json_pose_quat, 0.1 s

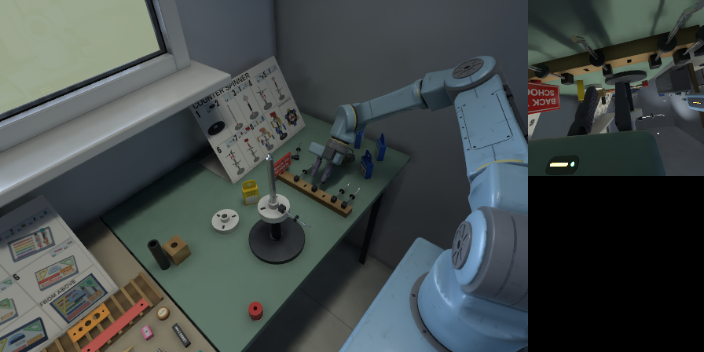R 502 -233 70, 0 66 -75, -100 0 0, 27. Base. Camera 126 354 738, 54 -49 -69, -73 -68 -8
{"arm": {"position": [0.502, -0.233, 0.070], "rotation": [0.249, -0.662, 0.661, 0.251], "gripper": 0.027}, "base": [0.000, 0.000, 0.000]}

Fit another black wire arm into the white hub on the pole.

{"arm": {"position": [0.502, -0.234, 0.069], "rotation": [0.251, -0.665, 0.659, 0.247]}}
